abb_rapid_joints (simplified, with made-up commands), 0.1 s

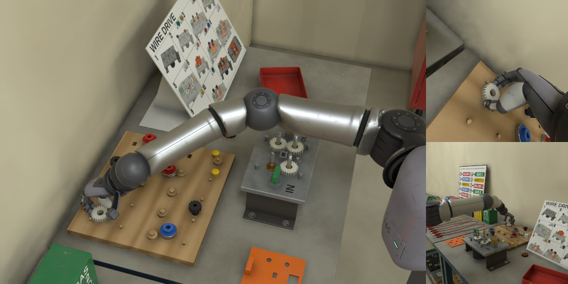R joints 95 31 64 53 -108 -56 69, 689 -262 31, 0 0 -100, 82 -58 0, 32, tips 13 17 104, 20 62 106, 5 62 105, -8 34 50. Torso joints 694. Base. Camera 575 604 1075, -12 -71 -70, -99 16 1
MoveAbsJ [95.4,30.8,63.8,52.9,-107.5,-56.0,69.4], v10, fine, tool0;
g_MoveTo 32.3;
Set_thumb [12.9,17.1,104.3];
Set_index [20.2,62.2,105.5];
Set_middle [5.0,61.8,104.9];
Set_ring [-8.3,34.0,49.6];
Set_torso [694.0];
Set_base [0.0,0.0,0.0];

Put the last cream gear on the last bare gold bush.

MoveAbsJ [96.7,31.3,63.8,53.8,-107.0,-57.0,68.9], v60, fine, tool0;
g_MoveTo 17.4;
Set_thumb [13.9,31.1,101.3];
Set_index [19.8,55.2,104.5];
Set_middle [5.0,55.8,102.9];
Set_ring [-8.3,35.0,48.2];
Set_base [-0.1,0.1,0.0];
